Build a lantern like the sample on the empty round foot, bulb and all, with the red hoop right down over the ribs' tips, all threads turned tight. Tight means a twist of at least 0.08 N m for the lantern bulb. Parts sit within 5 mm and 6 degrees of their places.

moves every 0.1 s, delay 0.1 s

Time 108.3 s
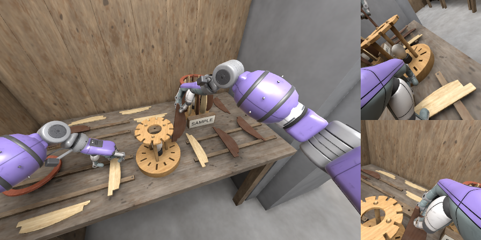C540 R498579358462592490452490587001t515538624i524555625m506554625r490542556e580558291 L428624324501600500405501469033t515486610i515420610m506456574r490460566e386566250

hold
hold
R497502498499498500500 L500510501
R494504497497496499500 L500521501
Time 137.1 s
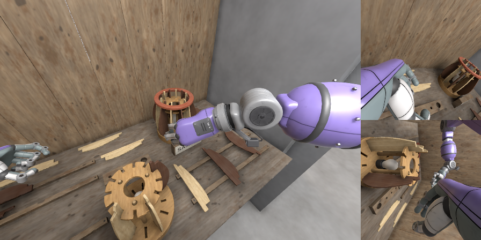C540 R496574320455560566418502443016t514531625i524562626m506562625r490540566e605536277 L404583301585548521532484406034t515488611i515420612m506457574r490460566e385569196

hold
hold
L491506497501500504500t500503504i500496505
L481514496502500509500t500506510i500493510
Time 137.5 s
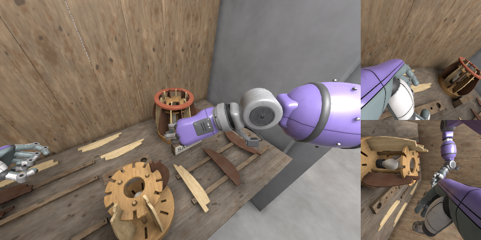C540 R496574320455560566418502443016t514531625i524562626m506562625r490540566e605536277 L404584301585549521532484406035t515488611i515419612m506457574r490460566e385569195

L470522494502499514500t500506509i500493509
L462526492502498518500i500497505
L458529492502498519500
L455531494502498520500
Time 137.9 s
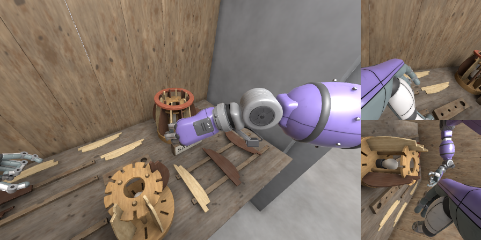C540 R496574320455560566418502443016t514531625i524562626m506562625r490540566e605536277 L392592298574563523535494407045t515494620i515411622m506457574r490460566e386570193

L455530497501497520500e500500501
L453529499500495520500e498498503
L452527501498494520500e495496506
L451527502496493520500e493495510
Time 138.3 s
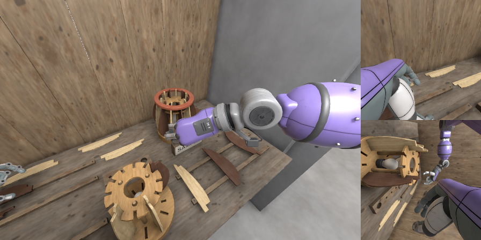C540 R496574320455560566418502443016t514531625i524562626m506562625r490540566e605536277 L371606297551581528539506408045t515494621i515412622m506457574r490460566e387571194

L451524503493493520500e490490513
L452520503490492519500e486484517
L452517501486492519500
L457512499483492518500
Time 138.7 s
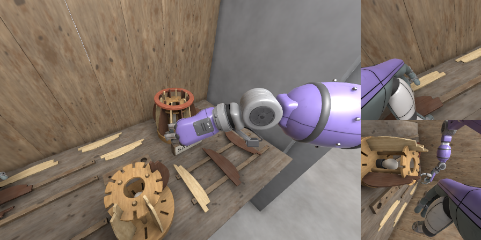C540 R496574320455560566418502443016t514531625i524562626m506562625r490540566e605536277 L345619297519596520547509412045t515494621i515412622m506457574r490460566e382567200

L467507499485493514500
L478503499489495509500
L488501499493497505500
hold
